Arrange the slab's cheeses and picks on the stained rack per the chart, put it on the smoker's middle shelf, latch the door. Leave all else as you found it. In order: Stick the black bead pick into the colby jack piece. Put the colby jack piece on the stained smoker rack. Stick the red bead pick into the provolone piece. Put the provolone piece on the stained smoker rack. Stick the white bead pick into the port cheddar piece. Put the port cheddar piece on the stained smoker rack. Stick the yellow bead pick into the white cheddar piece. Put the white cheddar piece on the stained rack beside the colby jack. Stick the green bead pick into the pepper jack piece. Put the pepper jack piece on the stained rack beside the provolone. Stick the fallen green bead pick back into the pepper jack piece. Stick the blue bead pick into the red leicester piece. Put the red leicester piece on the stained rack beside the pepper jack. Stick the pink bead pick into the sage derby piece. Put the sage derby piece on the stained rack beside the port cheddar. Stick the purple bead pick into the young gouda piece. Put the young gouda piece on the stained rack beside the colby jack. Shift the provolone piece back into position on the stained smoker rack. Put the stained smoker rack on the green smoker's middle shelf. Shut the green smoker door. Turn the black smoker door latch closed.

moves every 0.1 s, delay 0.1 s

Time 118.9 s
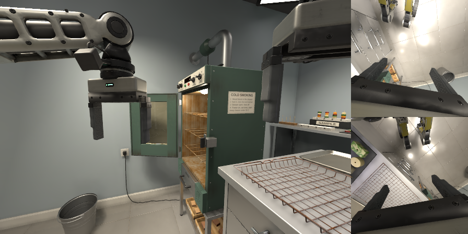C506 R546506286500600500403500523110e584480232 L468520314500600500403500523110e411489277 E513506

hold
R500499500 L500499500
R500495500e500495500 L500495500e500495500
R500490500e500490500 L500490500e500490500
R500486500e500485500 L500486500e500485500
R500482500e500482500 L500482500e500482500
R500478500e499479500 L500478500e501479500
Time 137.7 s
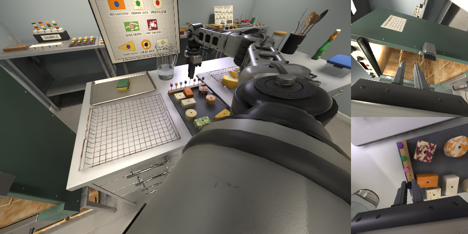C548 R522587408500600500537500407013e558532345 L392576243420500560500600500022e418566140 E446548

R524496472500486500500
R529499465500484500500
R531498463499483500500e541493472
R531498463499482500500e538495470
R530498464499482500500e534496468
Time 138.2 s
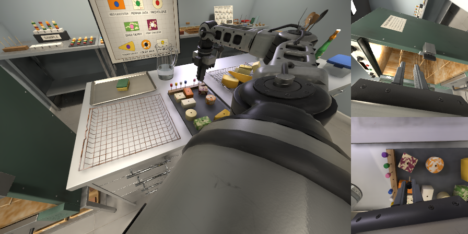C548 R535584393500600501558500419013e577528334 L392576243420500560500600500022e418566140 E446548

R526499468499484500500e528495470
R521500475499487500500e521496475
R513505485499492500500e512499485
R507509492
R503508497
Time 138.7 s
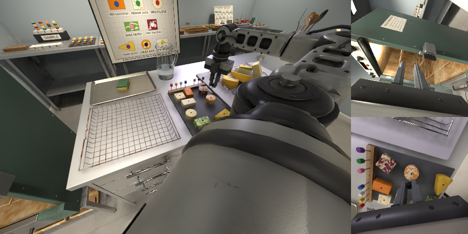C548 R547584378500600500577500436013e590526320 L392576243420500560500600500022e418566140 E446548

hold
hold
hold
R500502501
R501504502
R501507502
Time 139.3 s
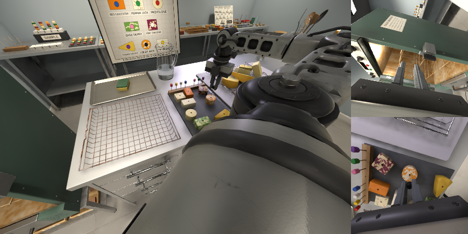C548 R548586377500600500577500436013e590526320 L392576243420500560500600500022e418567140 E446548

R501509501
R500510500
R500511500
R500510500
R500507500500500500540
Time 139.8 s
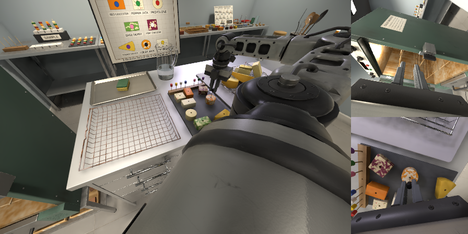C548 R548591378500600500577500436013e590526320 L392576243420500560500600500022e418567140 E446548

R500503500500500500540
R500500500500500500539
hold
R500499500
hold
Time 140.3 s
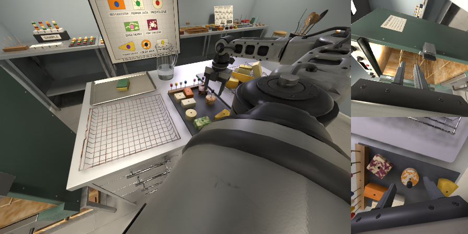C548 R548593378500600500577500436070e589526320 L392576243420500560500600500022e418566140 E446548

hold
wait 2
R500506499501501500500
R499513499
R499521499500501500500
R500526500
